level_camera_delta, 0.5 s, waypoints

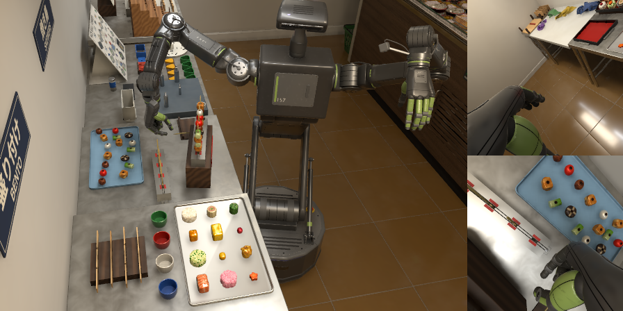R -224 1043 1437, 65 74 18, -72 67 -18, 6, tips 15 32 124, 15 62 125, 6 44 74, -10 40 66, -21 39 59. L 532 730 1118, 0 100 0, 6 0 100, 96, tips 15 12 123, 21 -106 124, 4 -106 125, -13 -107 122, -28 -104 102. Base. Camera 1161, 2 63 78, 100 -3 0

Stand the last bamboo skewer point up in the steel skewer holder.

R525502545545546507501t500500500i500500500m500500499r500500500l500500500 L500500500500500500500 B500500500
